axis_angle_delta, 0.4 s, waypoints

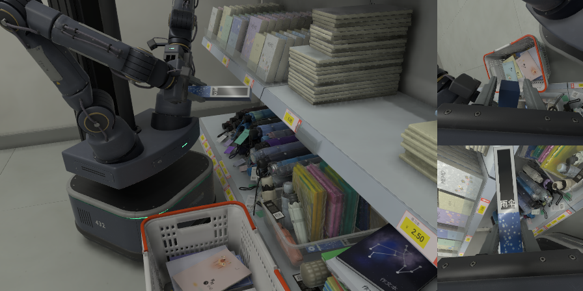R 343 -43 492, 23 81 -53, 21 -58 -79, 34. L 252 -56 492, 20 -58 -79, -26 75 -61, 45. Camera 939 -883 829, -49 75 -45, 85 52 -5

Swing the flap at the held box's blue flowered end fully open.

right position: 0.0 0.0 0.0; rotation: 0.64 -0.76 0.05 0.1; gripper: 3.0
left position: 0.0 -0.1 0.0; rotation: 0.32 0.95 0.02 0.1; gripper: 3.9
